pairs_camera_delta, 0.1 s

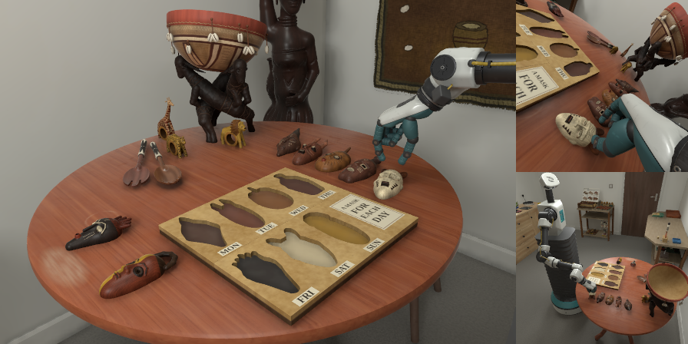R 288 -32 921, 2 90 44, -88 -19 44, 14, tips 15 26 124, 15 67 126, 6 44 75, -10 40 66, -21 39 60. Base. Camera 436, -4 -90 -42

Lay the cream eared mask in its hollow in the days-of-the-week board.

position x=-2 y=+3 z=-2 rotation rx=-0.2 ry=-0.1 rz=+0.1 thumb thumb_x=+0 thumb_y=+0 thumb_z=+0 index index_x=-1 index_y=+0 index_z=+0 middle middle_x=+0 middle_y=+0 middle_z=+0 ring ring_x=+0 ring_y=+0 ring_z=+0 little little_x=+0 little_y=+0 little_z=+0
